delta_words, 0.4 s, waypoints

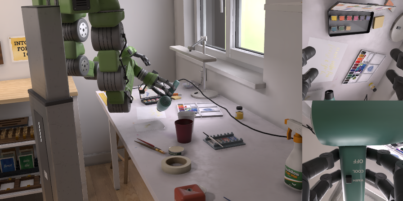R 73 496 1869, 82 56 -15, -19 50 84, 29, tips 18 -22 146, 18 23 146, -18 23 145, -18 -22 146. L -91 441 2214, 51 86 -2, 79 -45 42, 109, tips 19 63 147, 18 -62 147, -18 -63 146, -18 63 147. Base. Camera 649, -1 27 96, 100 5 0

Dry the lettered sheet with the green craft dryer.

R up 1 near 10 tipaway 0 close 15t500531486i501453471m501453469r501545471 L right 0 open 1t500500500i500500500m500500500r500500500 B500500500
